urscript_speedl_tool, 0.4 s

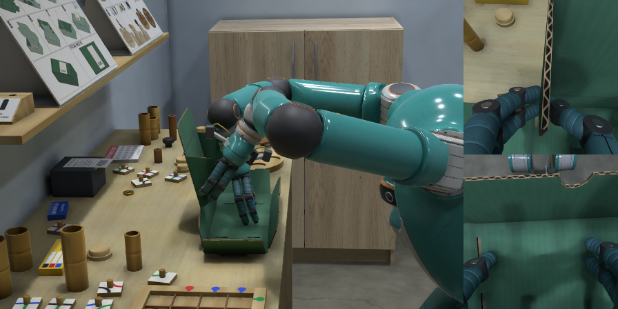R 28 615 1592, 25 97 -4, -8 -3 -100, 101, tips 0 -60 145, 12 58 147, -12 59 146. L -64 528 1475, -57 82 4, 7 0 100, 0, tips 0 8 145, 12 -6 145, -12 -6 146. Base. Camera 635, -1 29 96, 100 3 0

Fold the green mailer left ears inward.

speedl(in_tool([-0.001, 0.001, 0.000, 0.00, 0.00, 0.00]), a=5) # right
rq_move(81) # right
set_thumb([0.000, 0.000, 0.000]) # right
set_index([0.000, 0.000, 0.000]) # right
set_middle([0.000, 0.000, 0.000]) # right
speedl(in_tool([-0.048, 0.001, -0.029, -0.01, -0.12, 0.01]), a=5) # left
rq_move(255) # left
set_thumb([0.000, 0.000, 0.000]) # left
set_index([0.000, 0.000, 0.000]) # left
set_middle([0.000, 0.000, 0.000]) # left
set_base([0.000, 0.000, 0.000])
